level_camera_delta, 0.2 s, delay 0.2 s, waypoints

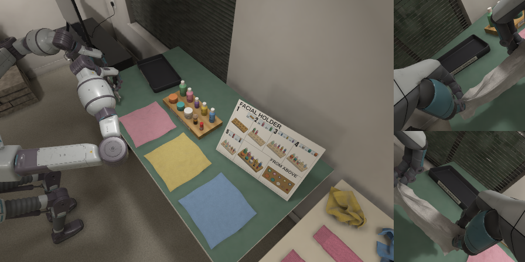R -475 912 1006, 1 100 0, 68 -1 73, 0, tips 22 48 153, 32 64 155, 6 59 154. L -594 908 1157, 0 100 0, -89 0 -46, 0, tips 24 -58 151, 30 -78 152, 6 -66 154. Base. Camera 1054, -1 80 60, 100 1 0

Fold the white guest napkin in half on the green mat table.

R525500500501500499501t502525490i498484493m501493496 L520500500500500500500t500483492i500506498m500508496 B484512500
